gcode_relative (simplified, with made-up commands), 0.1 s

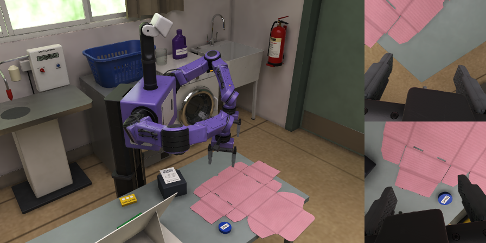R 412 -127 1017, 0 0 -100, 100 0 0, 94. L 412 132 1018, 0 0 -100, -100 0 0, 94. Base. Camera 537 -1308 1889, -22 85 -49, 97 23 -3

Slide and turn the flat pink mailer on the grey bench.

M100 (base) 8.0 0.1 1.5
